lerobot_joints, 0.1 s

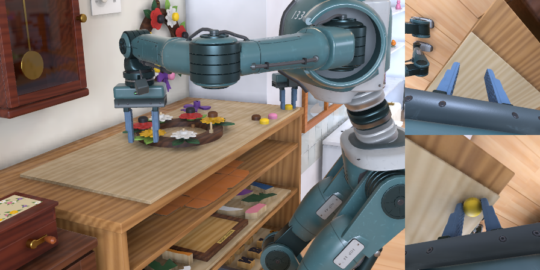R joints 63 126 -106 104 -81 50 -137, 95 -616 22, 0 0 -100, -94 -33 0, 31. L joints 91 42 -90 98 -89 90 -32, 477 181 145, 0 0 -100, 100 2 0, 46. Torso joints 333. Base. Camera 235 1350 492, 9 -96 -28, -100 -8 -4
{"right_j1.pos": 63.0, "right_j2.pos": 126.2, "right_j3.pos": -105.5, "right_j4.pos": 104.0, "right_j5.pos": -81.4, "right_j6.pos": 50.2, "right_j7.pos": -136.8, "right_grip.pos": 28, "left_j1.pos": 90.5, "left_j2.pos": 41.8, "left_j3.pos": -89.7, "left_j4.pos": 98.3, "left_j5.pos": -89.4, "left_j6.pos": 90.4, "left_j7.pos": -32.4, "left_grip.pos": 41, "t1.pos": 332.9, "forward.pos": 0.0, "left.pos": 0.0, "turn_left.pos": 0.0}

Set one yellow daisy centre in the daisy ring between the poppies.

{"right_j1.pos": 64.0, "right_j2.pos": 127.2, "right_j3.pos": -104.5, "right_j4.pos": 104.6, "right_j5.pos": -81.8, "right_j6.pos": 52.2, "right_j7.pos": -136.7, "right_grip.pos": 0, "left_j1.pos": 90.4, "left_j2.pos": 41.9, "left_j3.pos": -89.8, "left_j4.pos": 98.4, "left_j5.pos": -89.6, "left_j6.pos": 90.2, "left_j7.pos": -32.4, "left_grip.pos": 41, "t1.pos": 334.5, "forward.pos": -0.1, "left.pos": -0.1, "turn_left.pos": 0.0}
